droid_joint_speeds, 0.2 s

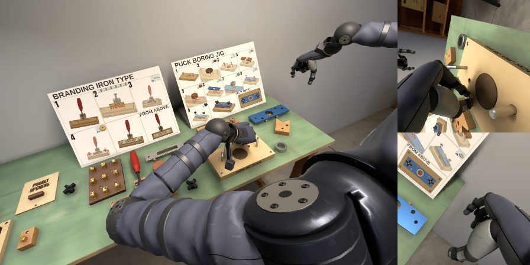R joints 105 79 -107 107 74 -55 31, 536 -400 1033, 0 0 -100, 100 5 0, 47, tips 15 5 124, 15 89 126, 6 44 74, -10 40 66, -22 39 60. L joints 51 38 -72 117 64 -47 -51, 449 -11 919, 51 -22 -83, 35 94 -3, 0, tips 15 -34 125, 17 -52 126, 6 -45 63, -11 -43 56, -22 -42 51. Torso joints 725. Base. Camera 45 340 1454, 68 -30 -67, -48 -88 -9

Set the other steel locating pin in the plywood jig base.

[0.00, 0.00, 0.00, 0.00, 0.00, 0.00, 0.00, 0.52, 0.000, 0.000, 0.000, 0.000, 0.000, 0.000, 0.000, 0.000, 0.000, 0.000, 0.000, 0.000, 0.000, 0.000, 0.000, -0.27, -0.09, 0.13, 0.27, -1.11, -0.27, 1.15, 1.00, 0.000, 0.000, 0.000, 0.000, 0.000, 0.000, 0.000, 0.000, 0.000, 0.000, 0.000, 0.000, 0.000, 0.000, 0.000, 0.000, 0.000, 0.000, 0.00]
